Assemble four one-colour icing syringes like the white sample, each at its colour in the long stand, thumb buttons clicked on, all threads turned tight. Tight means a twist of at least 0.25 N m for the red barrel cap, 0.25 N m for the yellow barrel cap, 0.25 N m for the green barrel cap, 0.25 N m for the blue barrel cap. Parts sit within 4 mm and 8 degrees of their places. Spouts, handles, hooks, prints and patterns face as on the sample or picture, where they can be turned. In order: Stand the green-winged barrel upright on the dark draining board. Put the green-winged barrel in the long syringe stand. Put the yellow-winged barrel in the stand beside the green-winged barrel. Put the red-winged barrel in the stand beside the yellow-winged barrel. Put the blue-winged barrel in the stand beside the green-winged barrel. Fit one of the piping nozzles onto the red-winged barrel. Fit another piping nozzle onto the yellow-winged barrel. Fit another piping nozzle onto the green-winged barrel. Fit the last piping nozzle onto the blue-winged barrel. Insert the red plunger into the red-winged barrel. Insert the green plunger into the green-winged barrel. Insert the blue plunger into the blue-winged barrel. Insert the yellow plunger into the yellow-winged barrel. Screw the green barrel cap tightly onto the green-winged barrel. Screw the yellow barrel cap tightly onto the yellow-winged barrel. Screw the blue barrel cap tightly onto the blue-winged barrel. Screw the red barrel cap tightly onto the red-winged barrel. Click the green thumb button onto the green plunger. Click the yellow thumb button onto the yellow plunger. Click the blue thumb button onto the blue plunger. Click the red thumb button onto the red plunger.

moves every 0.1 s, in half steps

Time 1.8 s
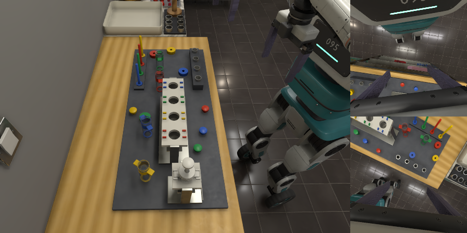C553 R550619477500600500467500594128e601570529 L588629402500600500533500406128e609574330

hold
B504500501
B516500502
B531500504
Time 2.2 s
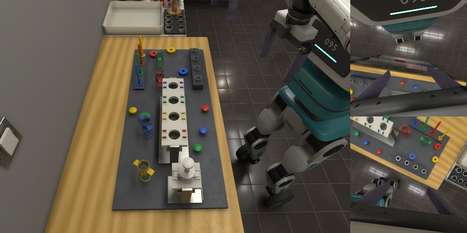C553 R546619475500600500467500594128e598570528 L585629400499600500533500406128e606574329

B544500506
B553500508
B557501508
B555501508
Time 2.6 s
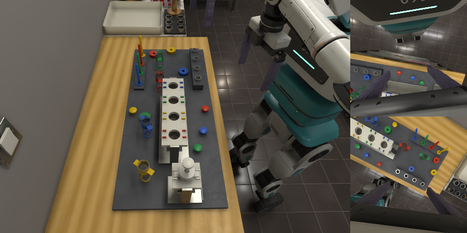C553 R522619464500600500465500594128e575570519 L563629390500600500535500406128e588574321

B548500507
B537500506
B523500503
hold
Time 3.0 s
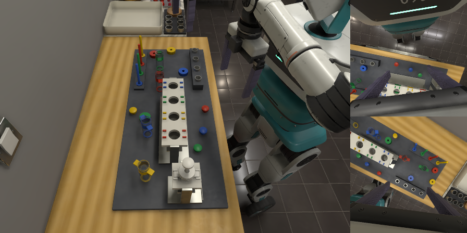C553 R507620457501600500463500593128e557570512 L549630384500600500537500407128e573574314

hold
hold
hold
hold
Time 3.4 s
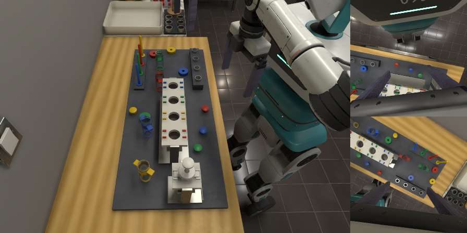C553 R509619458500600500463500593128e557570512 L550629384500600500537500407128e574574314

hold
hold
hold
R498500502
